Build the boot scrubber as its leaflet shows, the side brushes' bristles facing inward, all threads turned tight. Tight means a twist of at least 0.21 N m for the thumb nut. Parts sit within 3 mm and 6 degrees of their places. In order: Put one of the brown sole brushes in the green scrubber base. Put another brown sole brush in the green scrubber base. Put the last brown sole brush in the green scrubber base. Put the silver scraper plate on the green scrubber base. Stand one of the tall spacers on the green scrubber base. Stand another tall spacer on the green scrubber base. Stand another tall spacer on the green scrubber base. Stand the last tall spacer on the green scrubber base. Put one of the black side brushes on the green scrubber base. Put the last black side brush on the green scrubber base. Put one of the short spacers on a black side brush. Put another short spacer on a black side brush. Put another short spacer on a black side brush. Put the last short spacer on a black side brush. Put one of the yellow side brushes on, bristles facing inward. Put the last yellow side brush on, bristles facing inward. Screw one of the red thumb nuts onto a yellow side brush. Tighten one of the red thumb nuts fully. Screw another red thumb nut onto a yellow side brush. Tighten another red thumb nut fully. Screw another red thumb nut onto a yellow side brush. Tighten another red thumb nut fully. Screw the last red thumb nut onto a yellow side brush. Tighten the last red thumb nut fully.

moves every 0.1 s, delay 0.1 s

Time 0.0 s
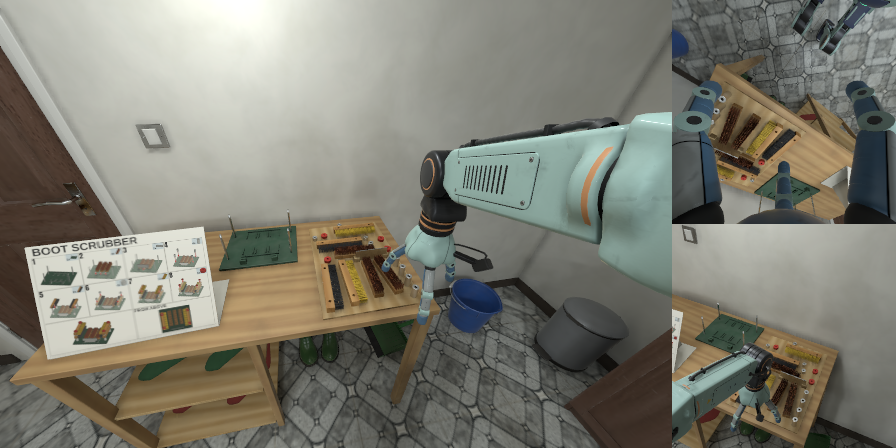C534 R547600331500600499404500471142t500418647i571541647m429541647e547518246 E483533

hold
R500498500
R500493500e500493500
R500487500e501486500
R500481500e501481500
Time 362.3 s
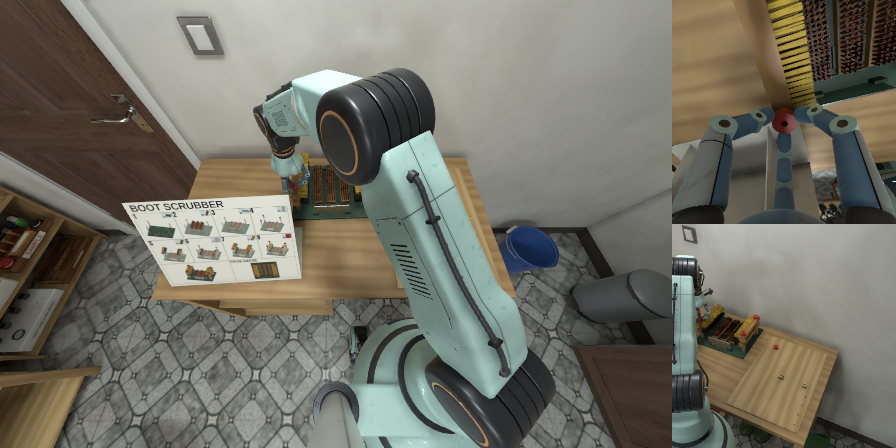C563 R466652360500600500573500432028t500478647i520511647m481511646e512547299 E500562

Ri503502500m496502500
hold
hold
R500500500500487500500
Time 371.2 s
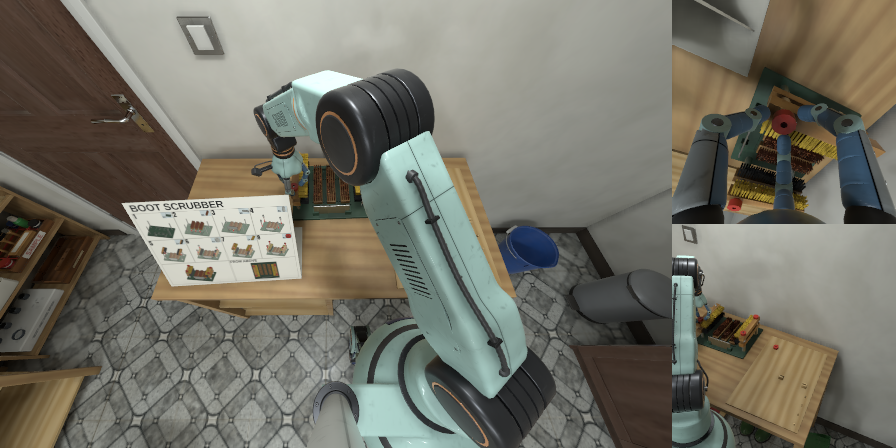C563 R466653360500600500493500600038t500473647i523513647m476514647e512547299 E500562

R500500500500440500500
R500500500501441500500
R500500500501441500500
R500500500500442499500
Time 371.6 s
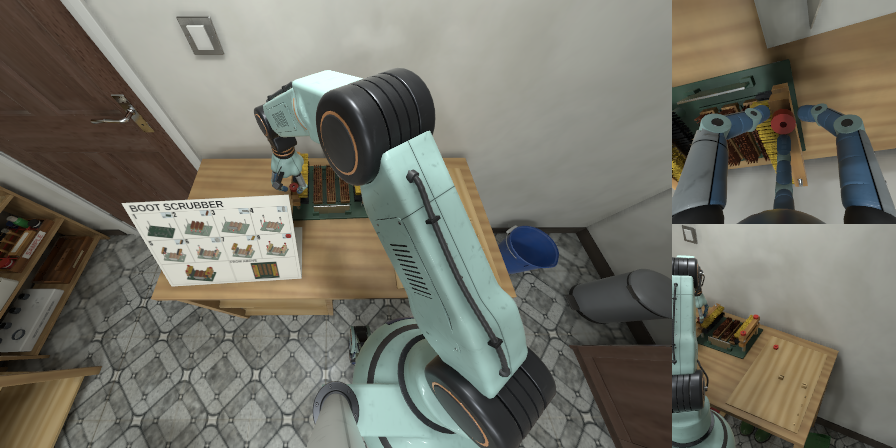C563 R466653360499600500417500556038t500473647i523513647m476514647e512547299 E500562

R500500500500442499500
R500500500500441500500
R500500500500441500500
R500500500501441500500
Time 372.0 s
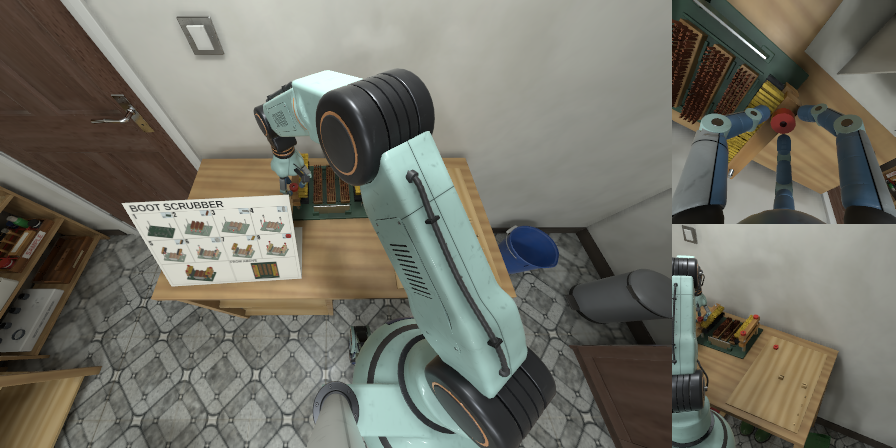C563 R466653360500600499405500470038t500473647i523513647m476514647e512547299 E500562

R500500500501442500500
R500500500500441500500
R500500500500440499500
R500500500501442500500
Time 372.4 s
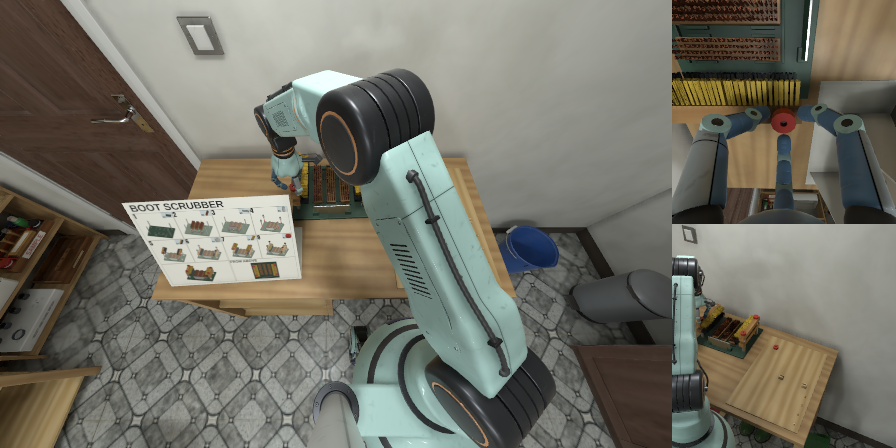C563 R466653360500600499464499407038t500473647i523513647m476514647e512547299 E500562

R500500500501441500500
R500500500500455500500t500506500i495497500m505497500
R500500500500478500500
Rt500506500i495497500m506497500
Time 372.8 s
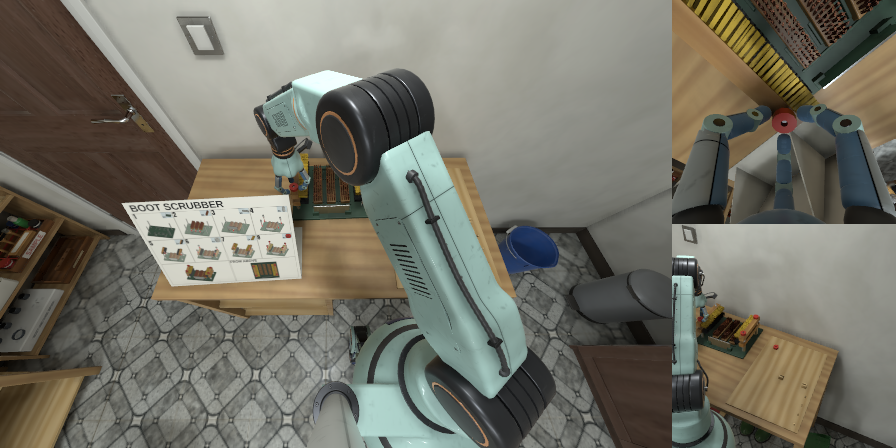C563 R466653360500600500536500407032t500476647i521512647m479512647e512547299 E500562

Rt500506500i495497500m506497500
Rt500501499i499499499m506497499
Rt500503499i496497498m504498498
Rt500506497i491495496m507495496
Rt500506498i493496497m505497497
R500500500500514500500t500505498
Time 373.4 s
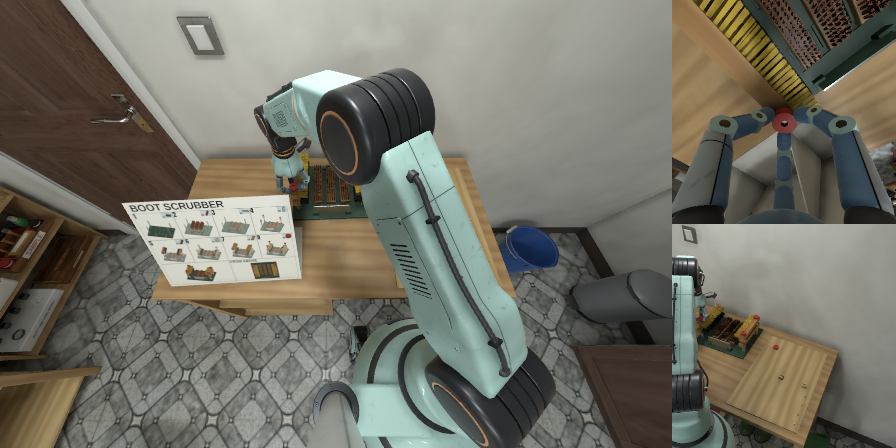C563 R466653360500600500538500407025t500479647i519511647m483510647e512547299 E500562

R500500500500537500500
R500500500500553500500
R500500500499559500500
R500500500499559500500t500506498i492497497m506495497
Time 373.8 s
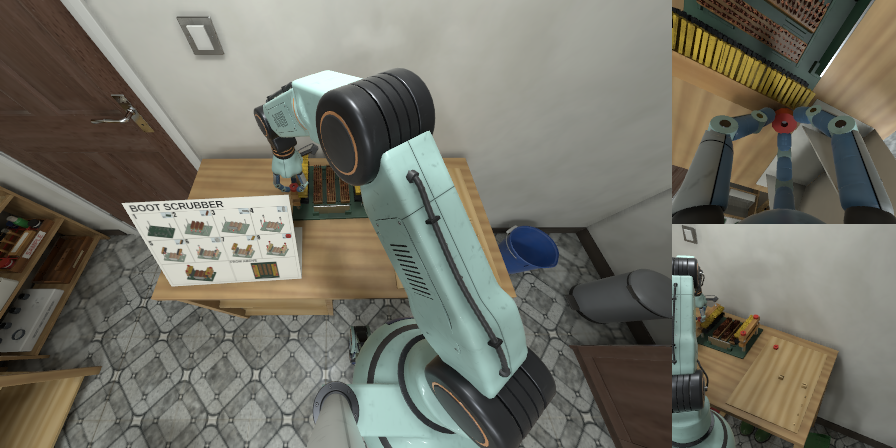C563 R466653360500600500490500400025t500480647i519510647m483510647e512547299 E500562

R500500500500559500500
R500500499500559500500t500507497i491496496m507495496
R500500499500558500500
R500500500500558501500
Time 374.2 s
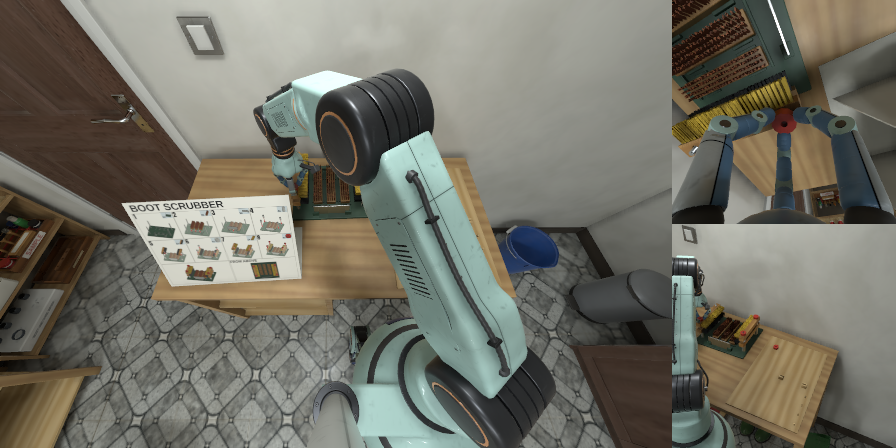C563 R467653360500600500416500446025t500480647i518510647m483510647e512547299 E500562

R499500500500558501500i492496497
R499499500499559500500
R499499500499559500500
R500500500500559501500
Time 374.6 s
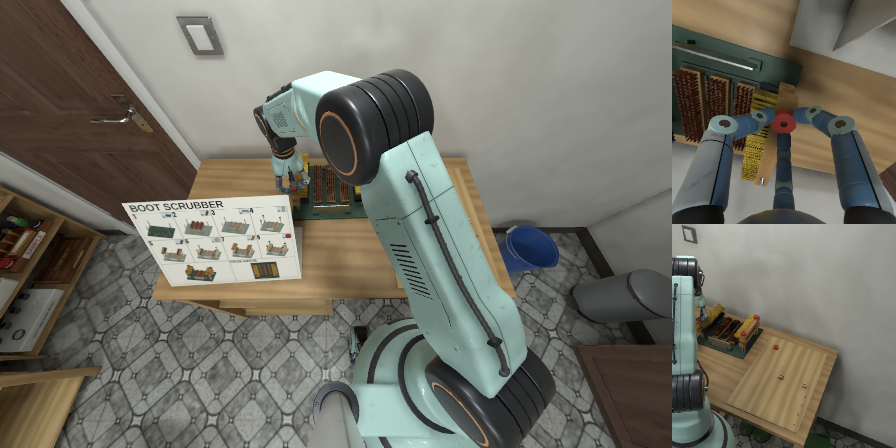C563 R466653360500600500405500531025t500480647i518510647m482510647e511548299 E500562

R500500499500559501500
R499500500500559500500
R499500500500560500500
R499499500500558500500
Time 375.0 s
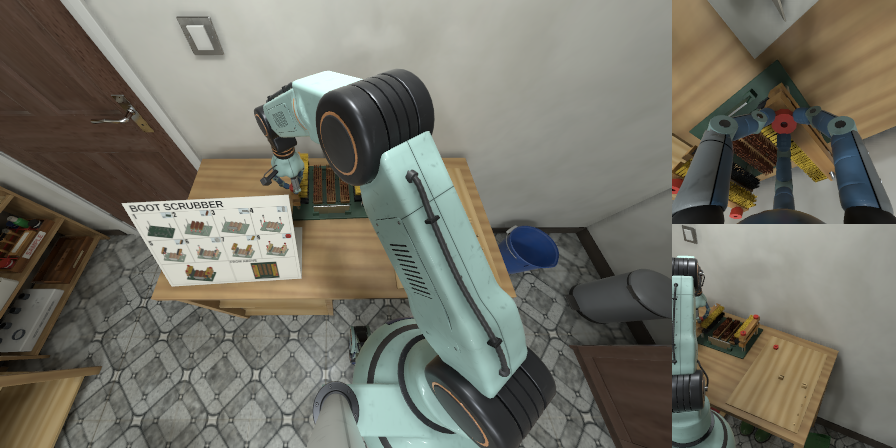C563 R466653360500600500466500594025t500480647i517510647m482510647e511547299 E500562

R500499500500558501500
R500500500500559501500
R499500500500559500500
R499500500500559500500
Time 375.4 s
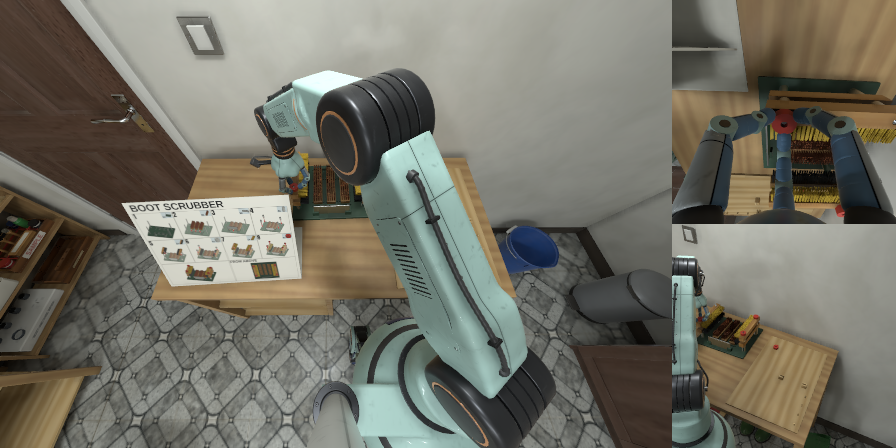C563 R467653360500600500552500585025t500480647i517511647m482510647e512547299 E500562

R500500500500559500500
R500500500500559500500
R500500500500559500500
R500500500500559501500
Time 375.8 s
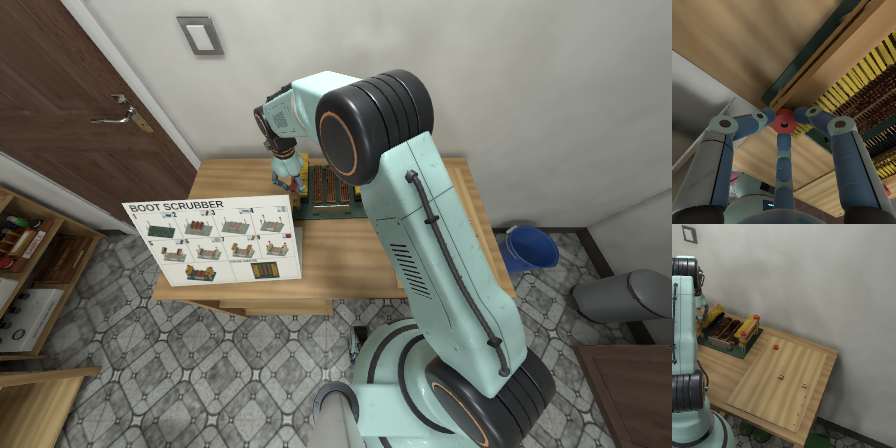C563 R466653360500600500599500513025t500480646i518511647m482510647e512547299 E500562

R500500500500558501500
R500499500500545500500
R500500500500522500500
hold
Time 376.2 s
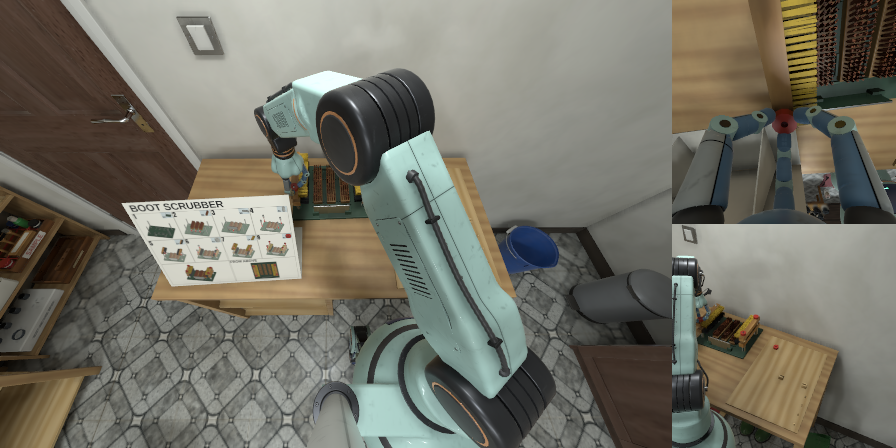C563 R466653360500600500577500436025t500480646i518511647m482510646e512547299 E500562

hold
Rt500504498i494496497m505496498
Rt500501499i498499499m502499499
Rt500499500i501501500m499501500
Rt500497500i503502500m497502500
Rt500495500i504503500m496502500
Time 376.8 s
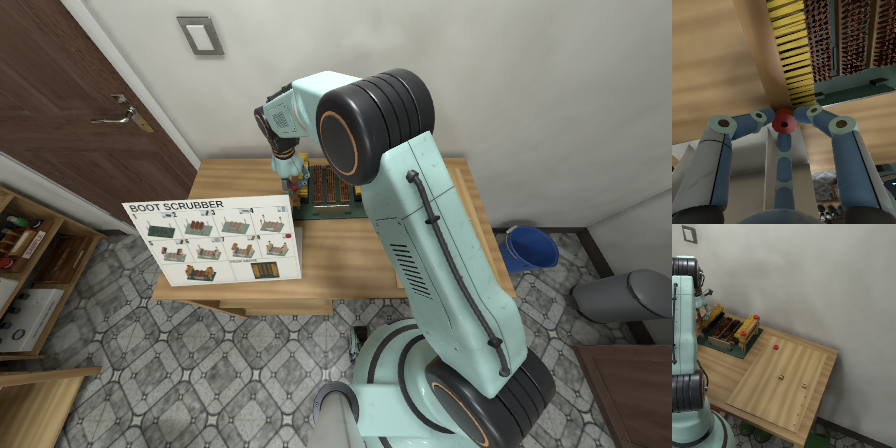C563 R466653360500600500574500433027t500479647i519511647m481511647e512547299 E500562

Rt500494500i505503500m495503500
Rt500496500i503501500m497501500
hold
R500500500500497500500
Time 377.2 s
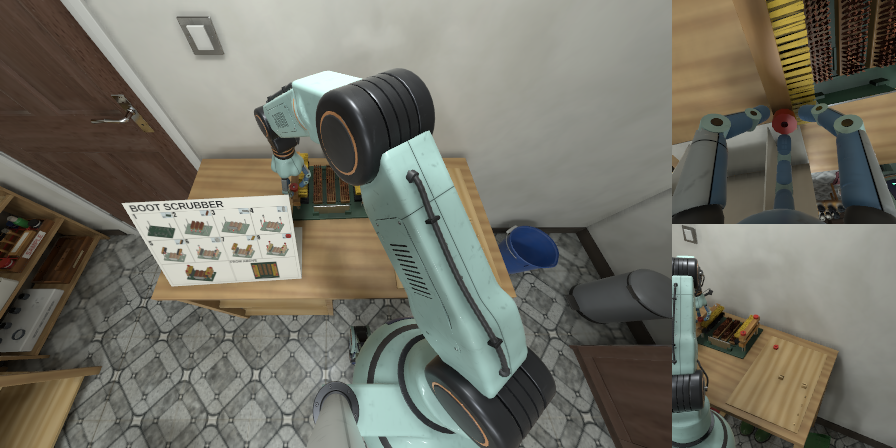C563 R466653360500600500574500433038t500473647i524514647m477514647e512547299 E500562

R500500500500477500500
R500500500500455500500
R500500500500446499500i500500499
R500500500500445499500
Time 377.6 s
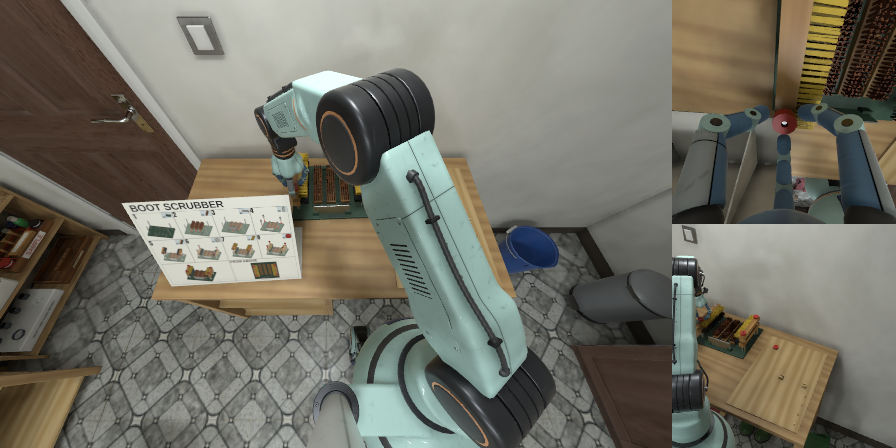C563 R466653360500600500596500472038t500473647i524513647m477513647e512547299 E500562

R500500500500445500500
R500500500500445500500
R500499500500444500500
R500500500500444500500
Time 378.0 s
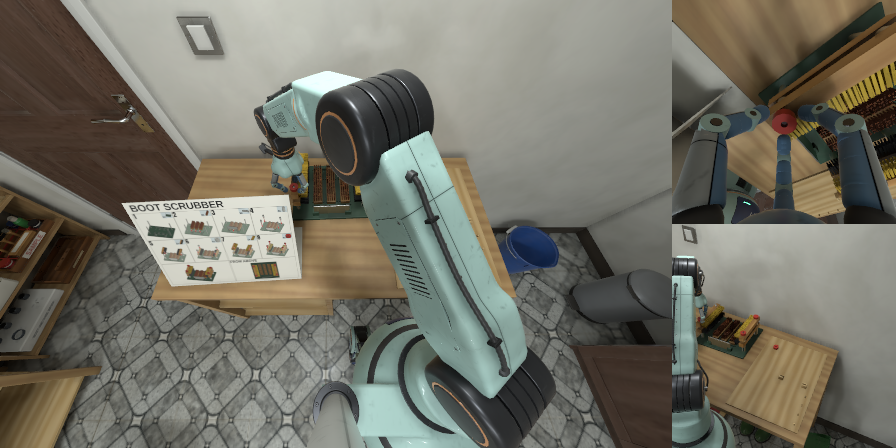C563 R466653360500600500585500553038t500473647i524513646m477513647e512547299 E500562

R500500500500444500500
R500500500500445500500
R500500500500444500500
R500500500500444500500
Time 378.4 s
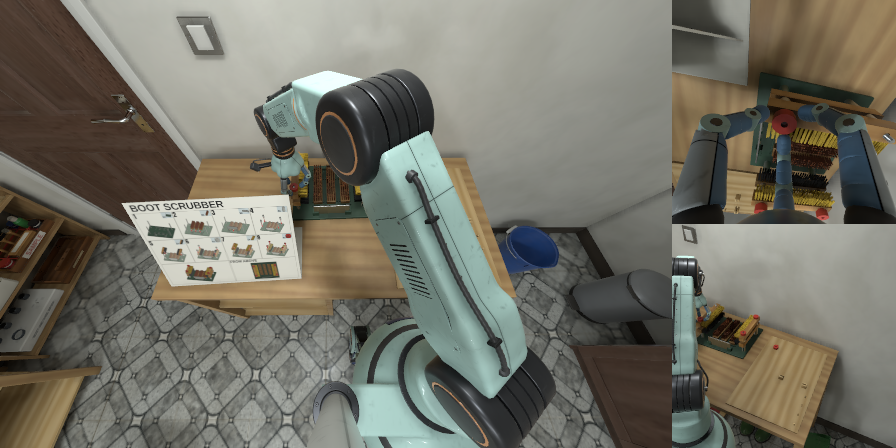C563 R466653360500600500515500599038t500473647i524513646m477513647e512547299 E500562

R500500500500445500500
R500500500500444500500
R500500500500444500500
R500500501501444500500
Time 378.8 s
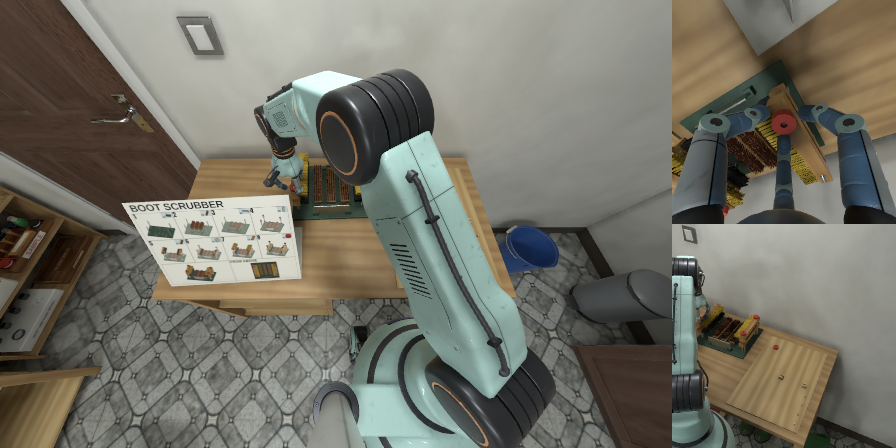C563 R466653360500600499436500577038t500473647i524513646m477513647e512547299 E500562

R500500501501444500500
R500500500500444499500
R500500499500444499500
R499500500500445500500
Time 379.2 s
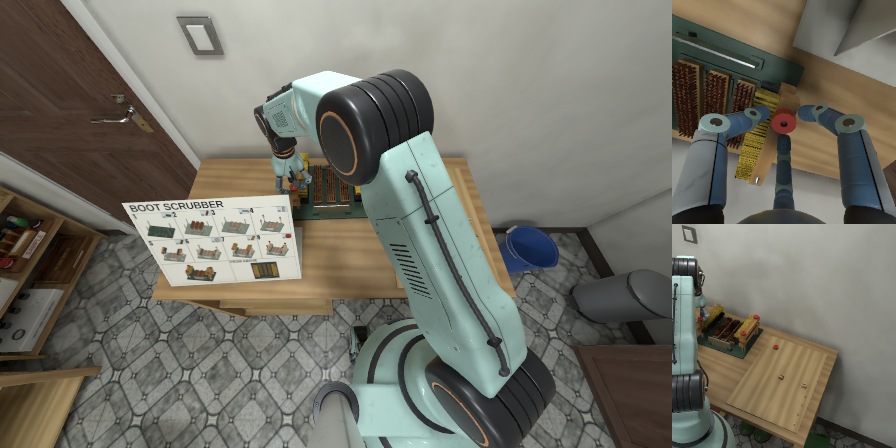C563 R467653360500600500400500503038t500473647i524513646m477513647e512547299 E500562

R500500500500444500500
R500500500500444500500
R500500500501444500500
R500500500501445500500
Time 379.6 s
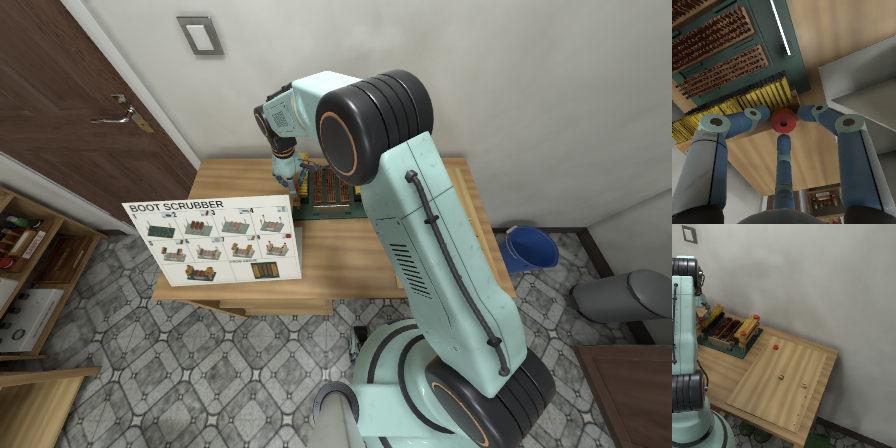C563 R466653360500600499431500427038t500473647i524513646m477513647e512548299 E500562

R500500500500444500500
R500500500500449500500t500505500i496498500m505498500
R500500500500468500500
R500500500500488500500t500505500m505497500
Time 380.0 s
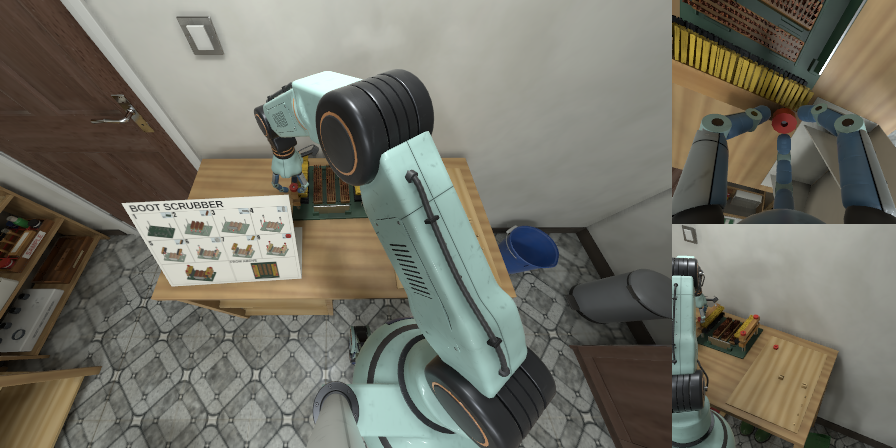C563 R466653360500600500502500400034t500475647i522513646m479512647e512547299 E500562

Rt500505500i496498500m504497500
R500500500t500505500i496498500m504497500
Rt500501500i499500500m501499500
Rt500505497i494496497m508495496
Rt500510495i488493493m514492492
R500500500500504500500t500514493i484491491m517490490
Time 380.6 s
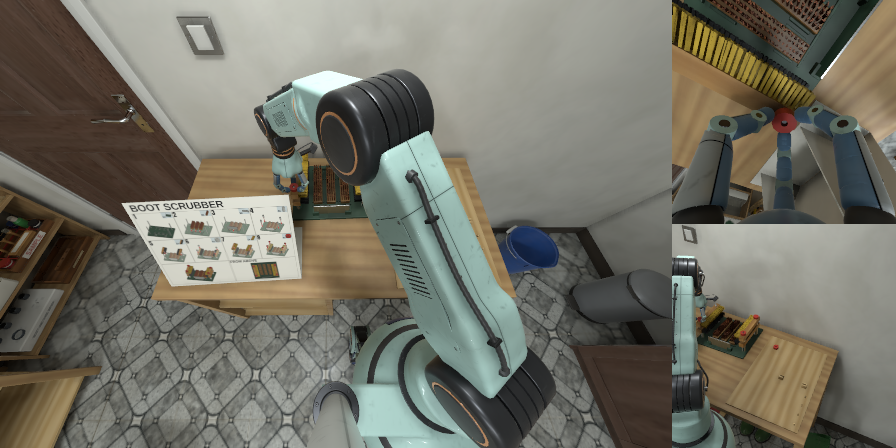C563 R466653360500600499507499400026t500479647i519511647m482510647e512547299 E500562

R500500500500524500500t500513494
R500499500500545500500
R500499500500554500500m515490492
R500499500500555500500i485492493
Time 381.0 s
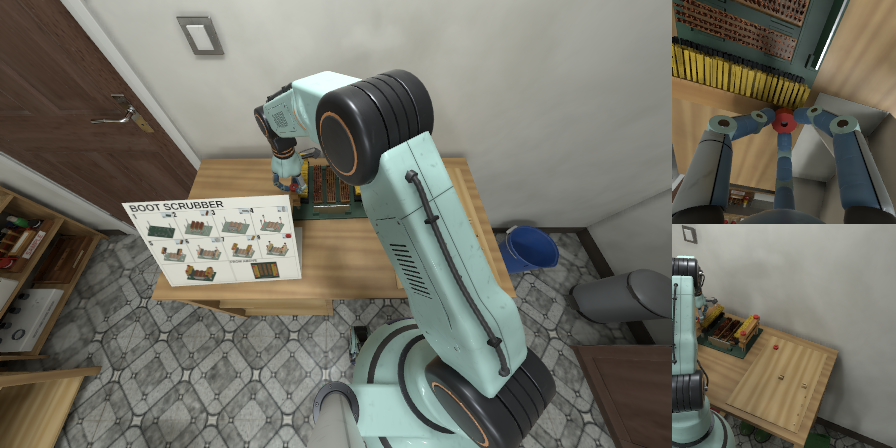C563 R466653360500600500472500404024t500480646i518510646m484510646e512547299 E500562

R500499500500555500500
R500499499500555500500
R500499499499555500500
R500499499499556500500
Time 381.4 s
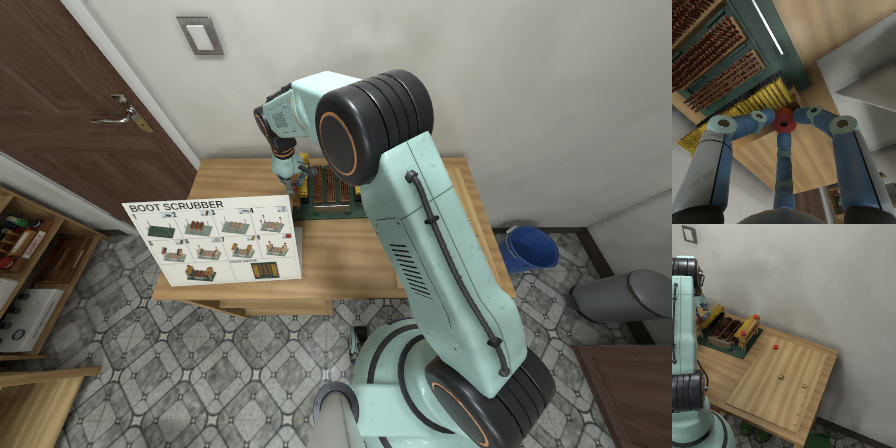C563 R466653360500600500410500457024t500480646i518510646m483510646e512547299 E500562

R500499500500556500500
R500499499500555501500
R500499499500555501500
R499499499500556500500
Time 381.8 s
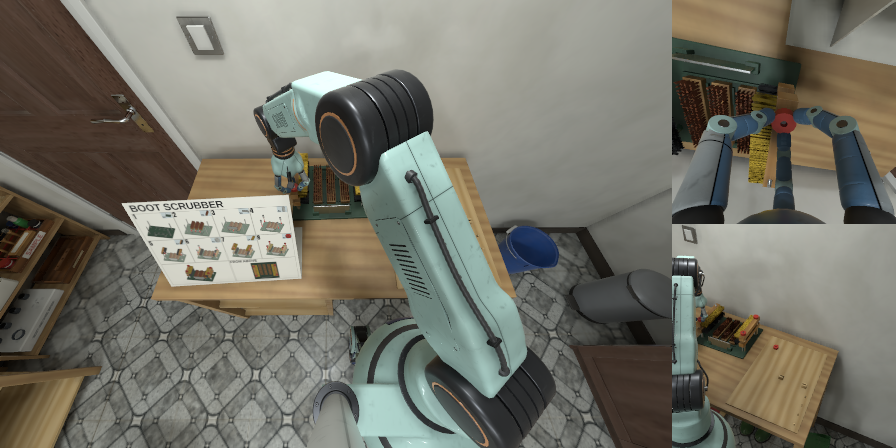C563 R467653360500600500408500539024t500480646i518511646m483510646e512547299 E500562

R499499499499555500500
R499499500499555501500
R499499500500556501500i487491493m516490491
R499499499500556500500
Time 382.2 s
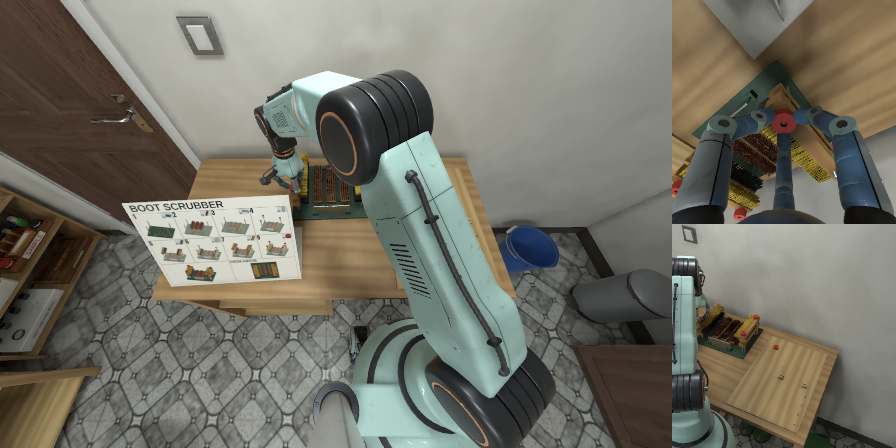C563 R467653360500600499468501595024t500480646i518511646m483510647e512548299 E500562

R499499500500557500500
R499499500500556500500
R499499500500555501500i484496493m514486491
R499499500500555501500i483497492m512484491
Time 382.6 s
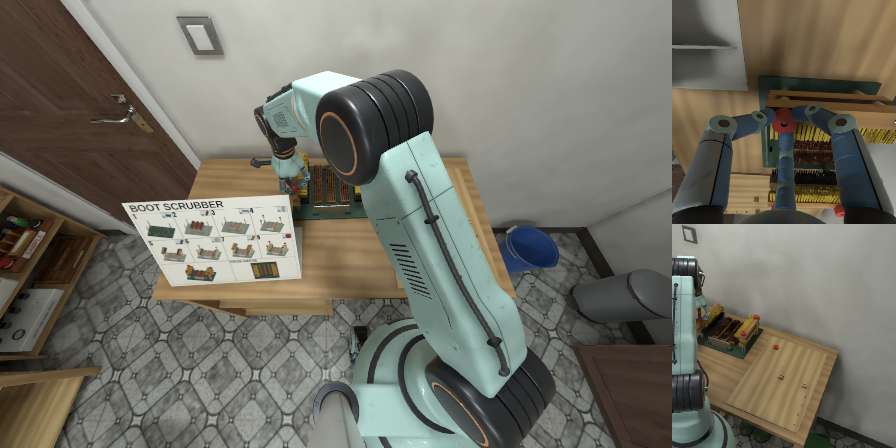C563 R467653360500600499550500586024t500480646i520507646m486513646e512548299 E500562

R499499500500557500500i482498492m511483491
R499499501500556500500
R499499501500556500500i481500492m510481491
R500499501500553500500i480502492m509480491
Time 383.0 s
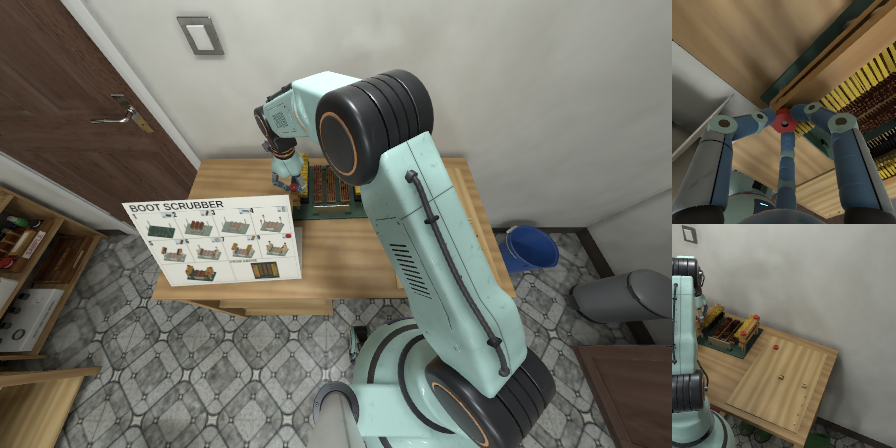C563 R467653360500600499598500521024t500481646i520505645m486514646e512547299 E500562

R500499499500533500500i482504494m508477491
R500499499500513500500i482507495m507475491
Ri482509495
hold
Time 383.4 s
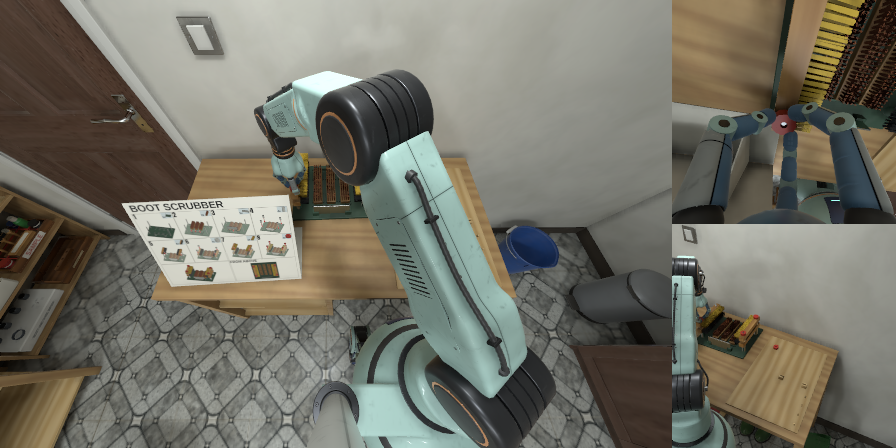C563 R467653360500600500596500471023t500481646i519503645m488517646e512548299 E500562

Rt500509496i487503496m508483493
Rt500504499i498496499m502495499
Rt500499500i503495500m499501500
Rt500498499i505496499m496502500
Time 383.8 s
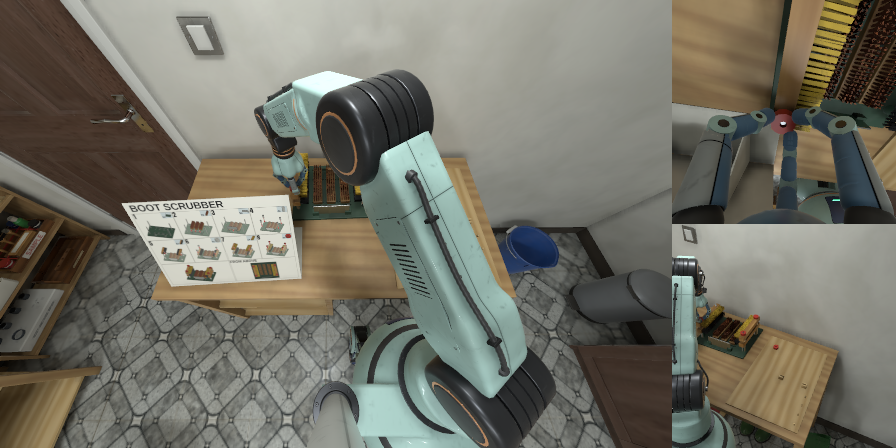C563 R467653360500600500596500471024t500479646i517509646m488517646e512548299 E500562

Rt500496499i505499499m494502500
Rt500489500i509505500m486503500
Rt500491501i508508501m488500501
Ri505507501m491498501
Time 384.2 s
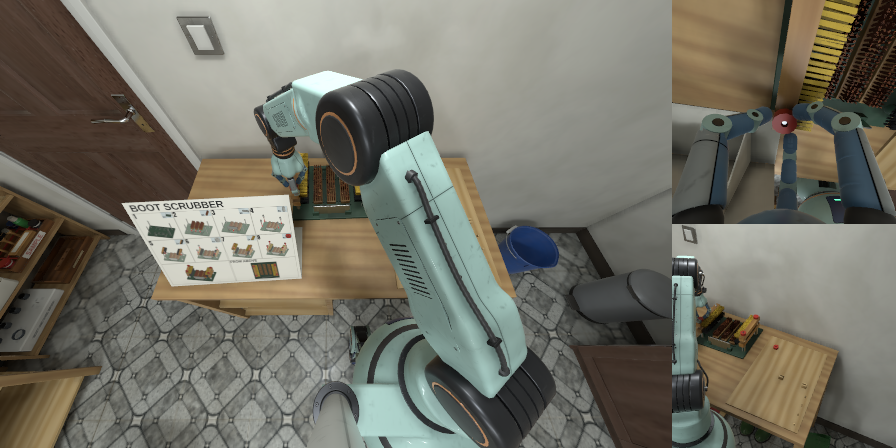C563 R466653360500600500595500470036t500474646i524508645m482519646e512548299 E500562

Ri501504500m496497500
Ri500502500
Rm499499500
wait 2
R501487500500498500500
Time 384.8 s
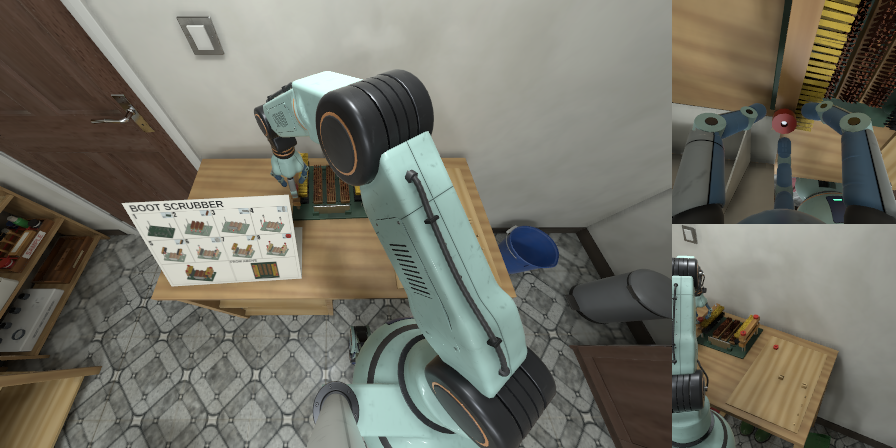C563 R467653360500600499596500470048t500468647i528515646m472516646e512548299 E500562

R506476501500494500500t500503500i497499500m503498500
R522480505500479500500t500504499i496498499m505497499
R539491510500462500500t500502500i498499500m502498500
R547498513500453500500t500504499i495498499m505497498
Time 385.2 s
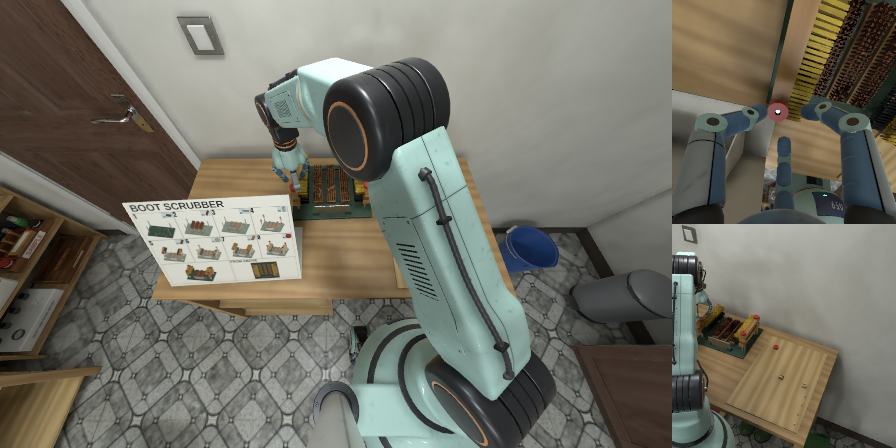C563 R471646361500600500599500485043t500471646i526514646m475515646e515543298 E500562

R550500514500450500500t500499501i501501501m500500501
R550501514501449499500t500499501i501501501m499501501
R551501514501449499500
R551500514500449499500
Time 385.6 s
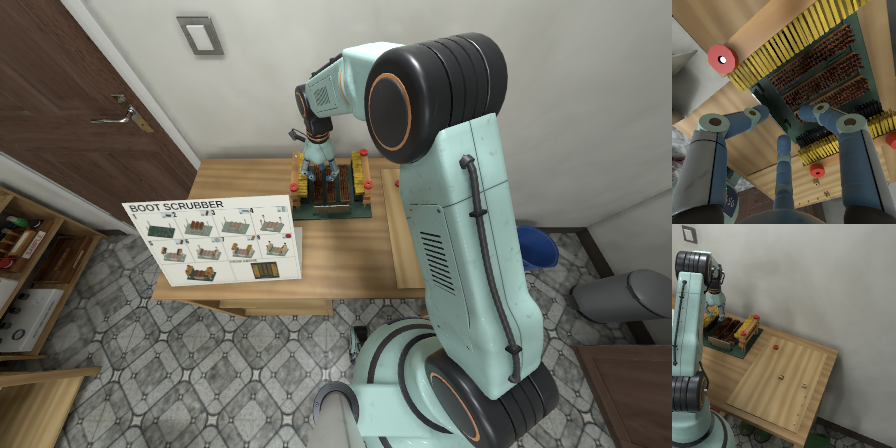C563 R492646367499600500582500557040t500471647i525514646m476514647e526539299 E500562

R551501514500449499500m499500500
R551501514500448499500
R551500514500448499500
R550500514500448499500
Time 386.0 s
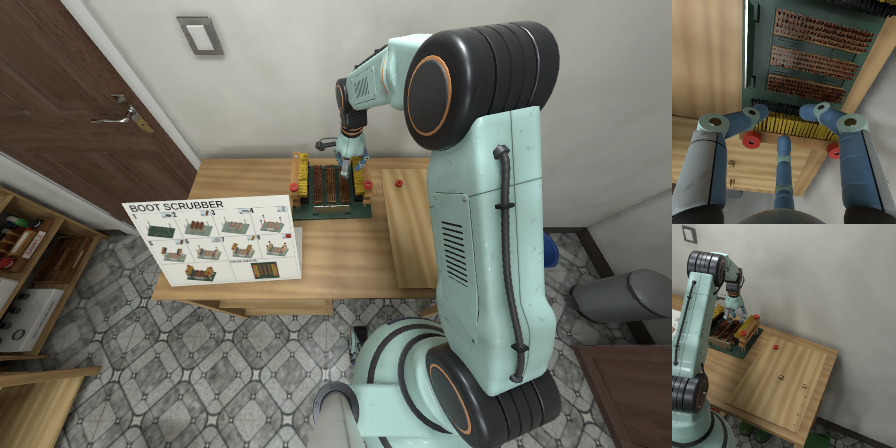C563 R515646373500600500520500598042t500471647i525515647m475514647e536538302 E500562

R548501513500451499500
R540504511500459499500
R530506508500469499500
R519507505500480499500
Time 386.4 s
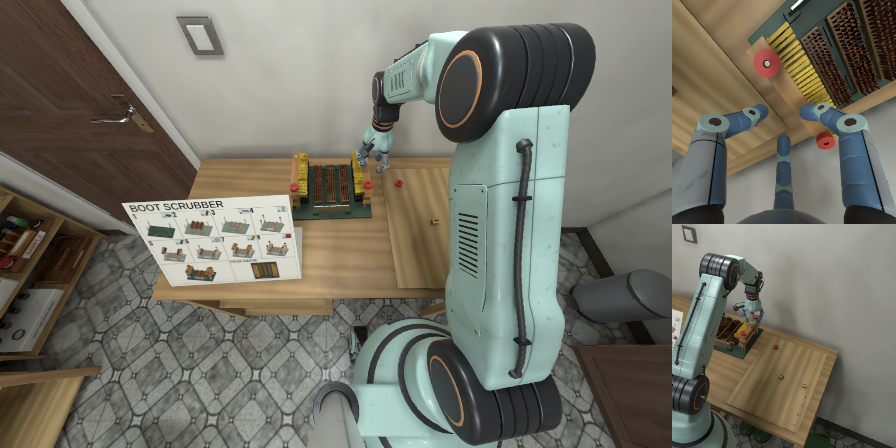C563 R535647378500600500450500587042t500471647i525515647m475514647e545539305 E500562

R513508504500486500500
R518513505501482500500
R525519507501475499500
R533527509500468499500
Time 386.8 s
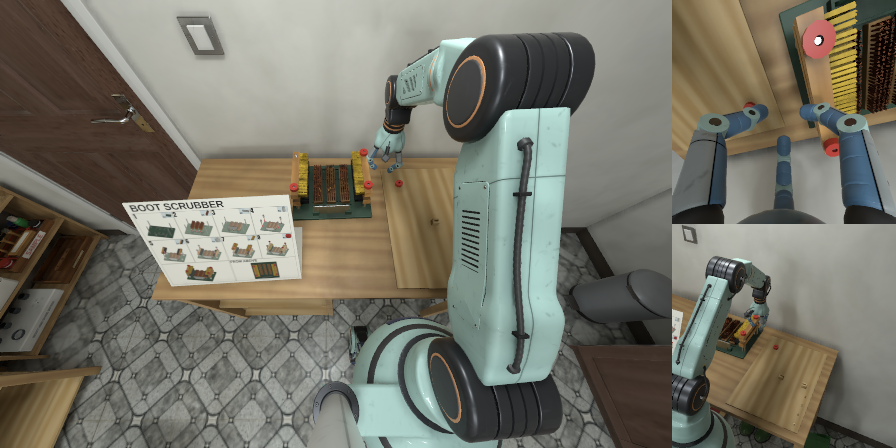C563 R544651381500600500427500568042t500471647i525515647m475514647e549542307 E500562

R538532511500462500500
R538532510500462500500
R535532509500466499500
R522527506501477499500
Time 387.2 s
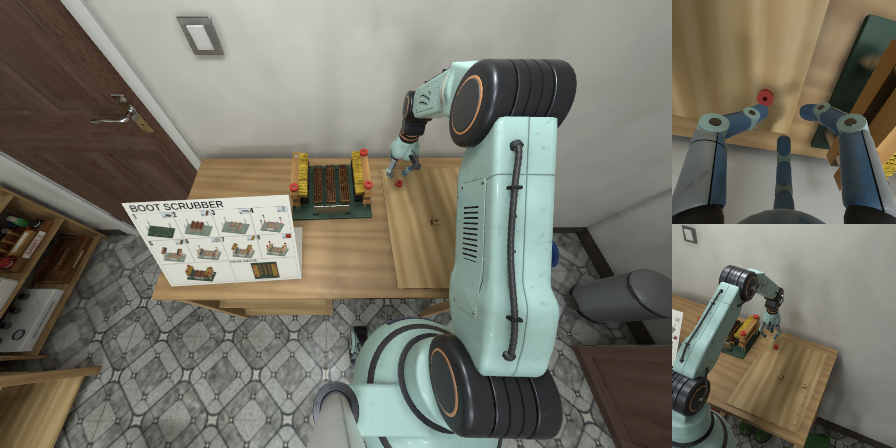C563 R559664385499600499402500522042t500471647i525515647m475514647e557551314 E500562

R511522503501488500500
R503512501
hold
R500500500
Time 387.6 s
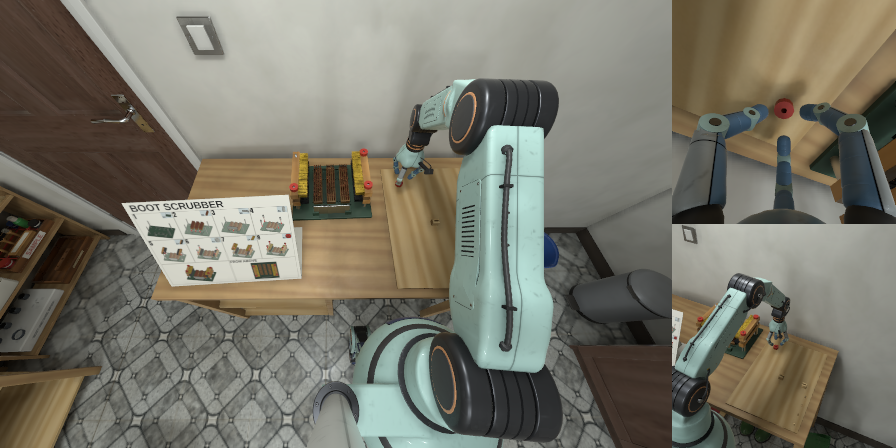C563 R566673386499600500400499499042t500471647i525515647m475514647e560558317 E500562

hold
hold
R500507500
R500514500
R500516500
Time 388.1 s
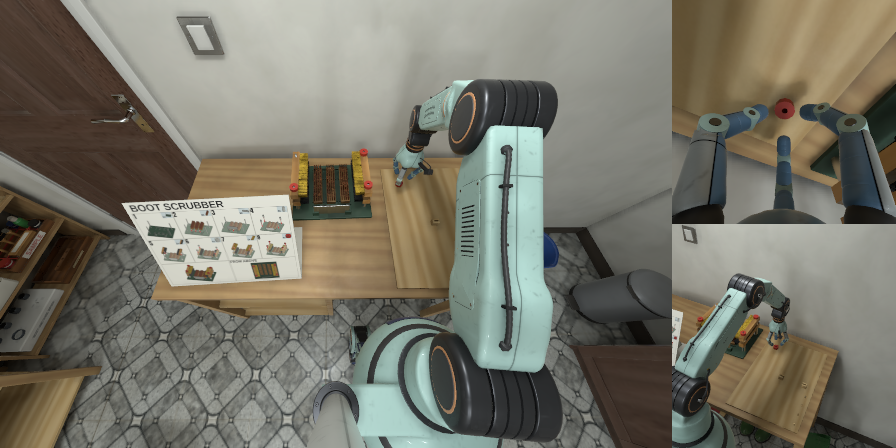C563 R566675387500600500400500500042t500471647i525515647m475514647e560559318 E500562

R500514500
R500512500
R500510500
R500506500
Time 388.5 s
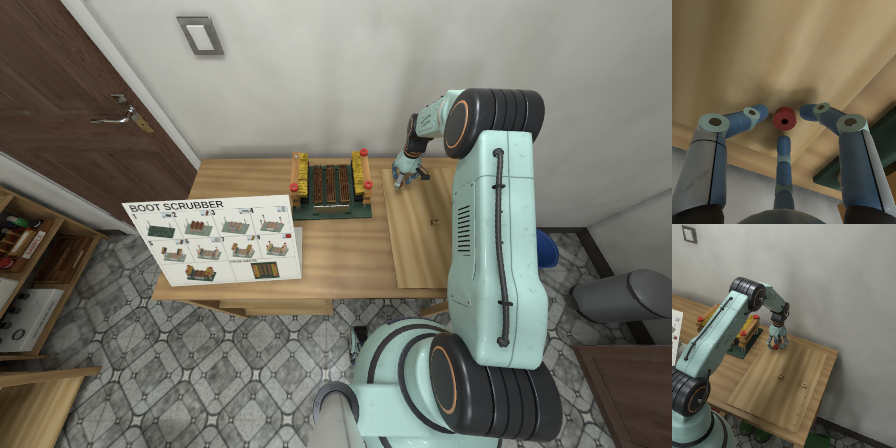C563 R566681387500600500400500500042t500471647i525515647m475514647e560563319 E500562

hold
hold
Rt500506500i496498500m505497500
hold
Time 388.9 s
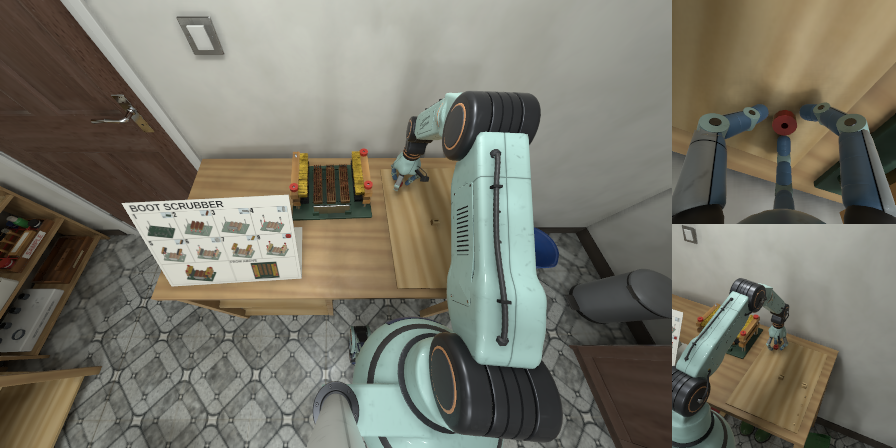C563 R566682387500600500400500500042t500471647i525515647m475514647e560564320 E500562

Rt500506500i496497500m505497500
Rt500506500i496497500m505497500
Rt500506500i496497500m505497500
Rt500506500i495498500m505497500
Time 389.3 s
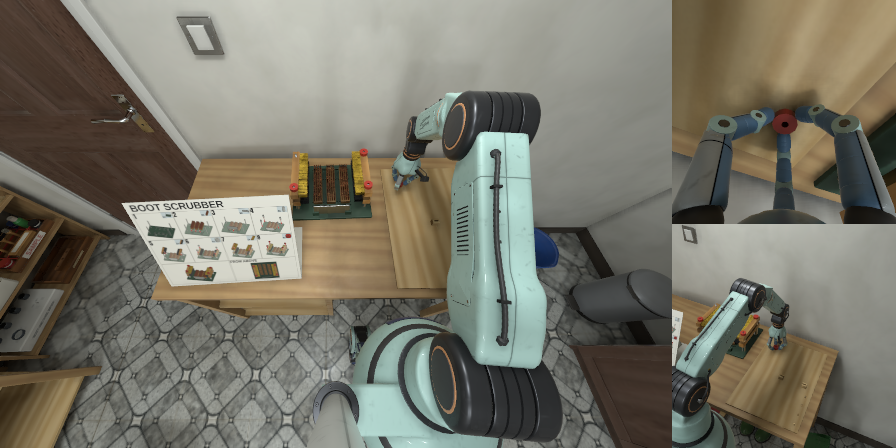C563 R566682387500600500400500500028t500479647i520511647m481511647e560564320 E500562

Rt500503498i497499498m504498498
Rt500506497i493496497m508496496
Ri493495496m508495495
hold
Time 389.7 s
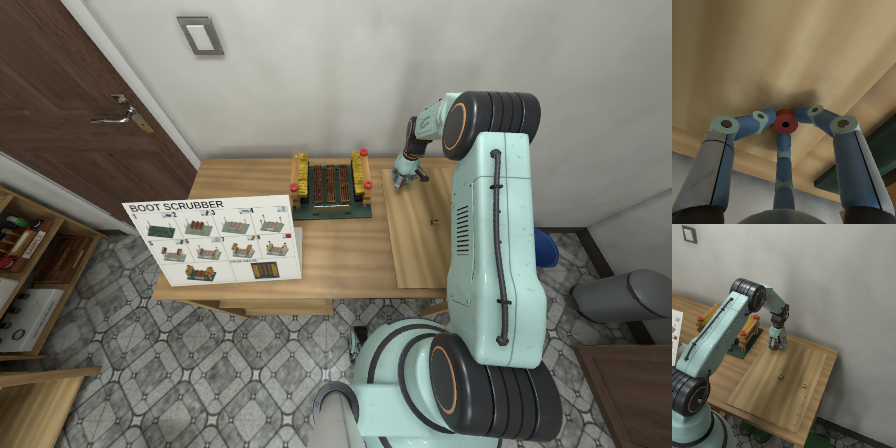C563 R566682386500600500400500500025t500481647i520511647m482510647e560564320 E500562

Rm507496497
hold
hold
R500489500
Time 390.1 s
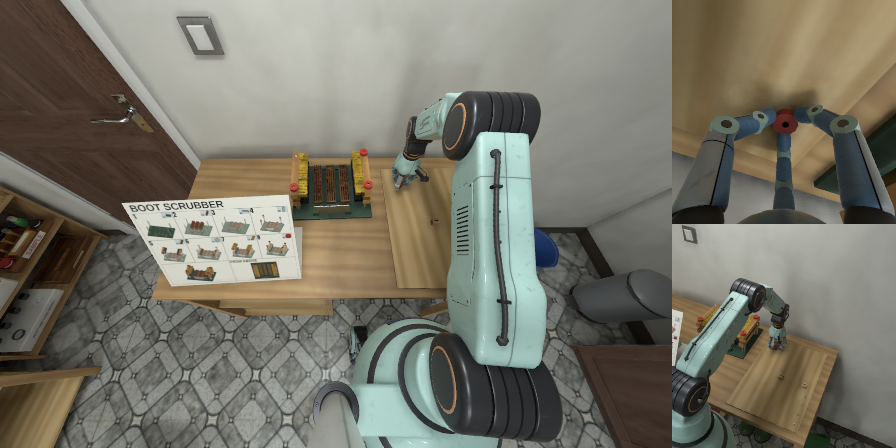C563 R566682386500600500400500500025t500481647i519511646m482510647e560564320 E500562

R500478500
R500471499
R500469499
R500468500
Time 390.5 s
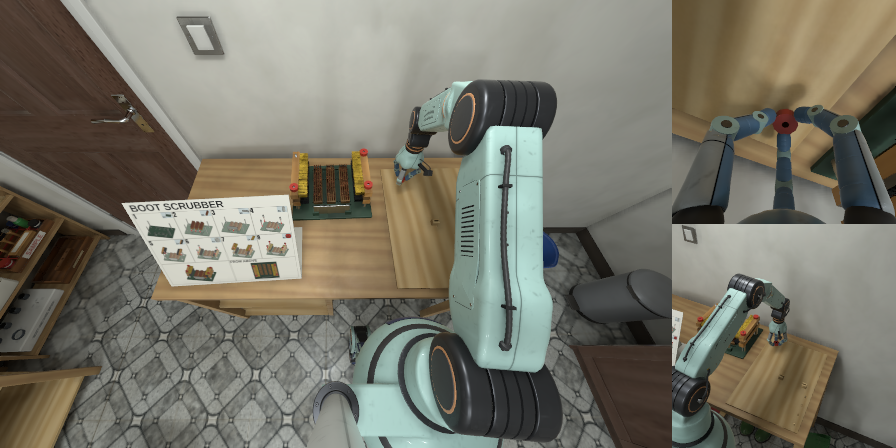C563 R566673386500600500400500500025t500481647i519511646m482510647e560558317 E500562

R500467500
R500468500
R500468500
R500468500
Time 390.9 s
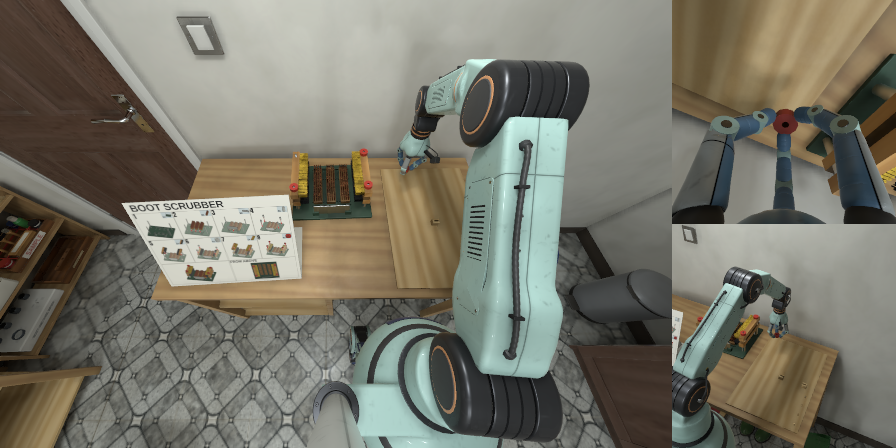C563 R566658386500600500400500500025t500481647i519511646m482510647e560550313 E500562

R500468500
R500473500
R500481500
R500489501
